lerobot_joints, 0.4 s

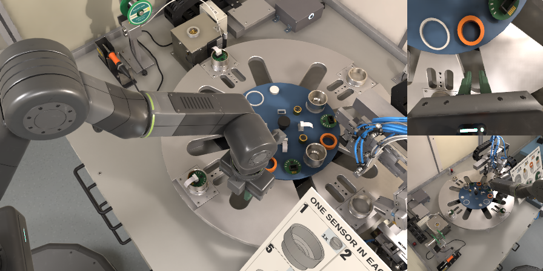R joints -1 56 65 0 59 -26, 674 -50 3, -1 0 -100, 45 -89 0, 16. Torso joints 493. Base. Camera 479 -371 877, 16 48 -86, 93 -36 -3
{"j1.pos": -1.4, "j2.pos": 55.9, "j3.pos": 65.0, "j4.pos": 0.0, "j5.pos": 59.3, "j6.pos": -25.6, "grip.pos": 14, "t1.pos": 492.7, "forward.pos": 0.0, "left.pos": 0.0, "turn_left.pos": 0.0}

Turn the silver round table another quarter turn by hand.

{"j1.pos": -3.7, "j2.pos": 54.2, "j3.pos": 68.9, "j4.pos": 0.0, "j5.pos": 56.9, "j6.pos": -19.5, "grip.pos": 14, "t1.pos": 492.7, "forward.pos": 0.1, "left.pos": -0.1, "turn_left.pos": 0.0}
